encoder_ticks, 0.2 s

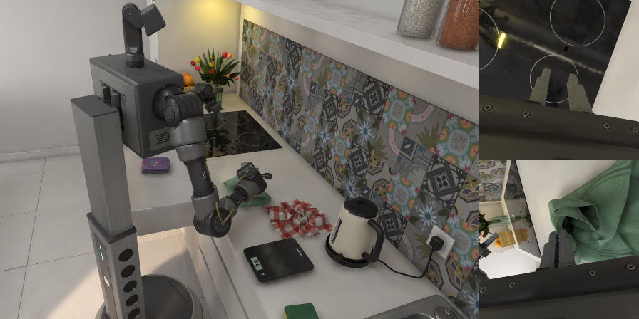R joints -6 26 0 118 -57 -31 114, 451 -205 458, 60 55 -59, -24 -57 -78, 3. L joints 30 -4 10 91 -2 -90 -19, 674 271 528, 52 -7 -85, -20 -98 -4, 28. Torso joints 944. Base. Camera -525 -1145 1323, 60 62 -50, 74 -67 6
1980,2339,2044,3394,1404,1694,3345,3,2391,2001,2157,3088,2025,1025,1836,28,944,0,0,2048

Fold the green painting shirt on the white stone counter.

1953,2367,2074,3355,1404,1783,3320,2,2391,2001,2156,3088,2025,1026,1837,28,944,0,0,2048
